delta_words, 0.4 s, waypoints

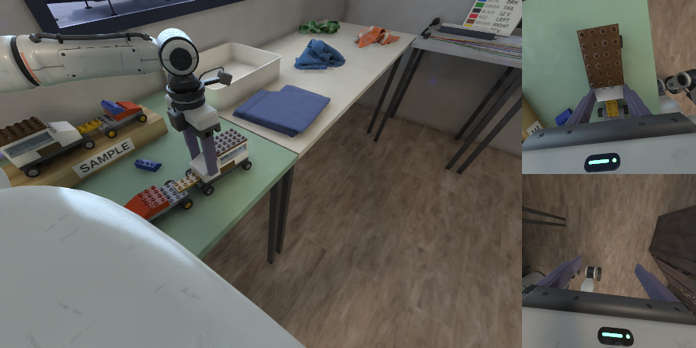R 497 157 96, 0 100 0, 77 0 -64, 128. L -143 399 422, 0 100 0, 69 0 -72, 63. Base. Head 37 46. Camera 465, 0 72 69, 100 0 0

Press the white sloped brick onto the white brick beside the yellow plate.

R away 3 tipnear 1 L left 4 down 20 near 4 tipaway 0 close 11 B500500500
